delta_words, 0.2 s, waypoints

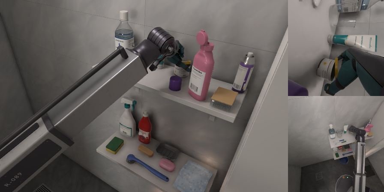R 171 353 783, 74 64 19, -26 1 97, 55, tips 15 -3 122, 15 98 120, 7 36 86, -9 32 78, -19 32 70. Camera 1753, 2 55 83, 100 -4 0

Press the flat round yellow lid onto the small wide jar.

R right 3 down 1 near 15 close 1t500500500i500500500m500500500r500499499l501500499
